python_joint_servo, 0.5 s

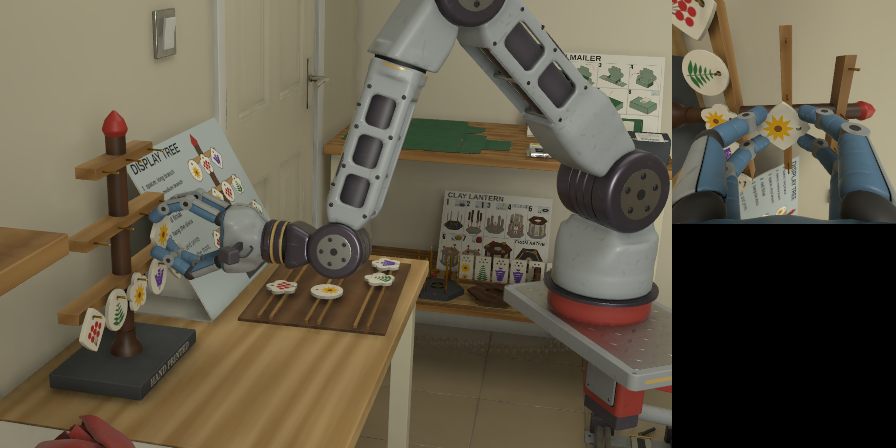R joints -5 40 122 40 -76 -11, 958 -97 222, 84 -55 1, -1 0 100, 33, tips 19 -25 146, 18 23 146, -18 23 146, -18 -25 146. Torso joints 385. Base. Camera 1152 1109 614, -33 -89 -30, -94 34 2
arm.servo_j([-0.089, 0.697, 2.124, 0.694, -1.330, -0.200])
arm.gripper.move(0.033)
arm.move_thumb(0.019, -0.025, 0.146)
arm.move_index(0.018, 0.023, 0.146)
arm.move_middle(-0.018, 0.023, 0.146)
arm.move_ring(-0.018, -0.025, 0.146)
torso.move(0.385)
base.move(0.000, 0.000, 0.000)

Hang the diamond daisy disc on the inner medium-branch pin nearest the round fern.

arm.servo_j([-0.103, 0.751, 2.026, 0.719, -1.292, -0.230])
arm.gripper.move(0.017)
arm.move_thumb(0.019, -0.019, 0.144)
arm.move_index(0.018, 0.013, 0.143)
arm.move_middle(-0.018, 0.012, 0.142)
arm.move_ring(-0.018, -0.014, 0.142)
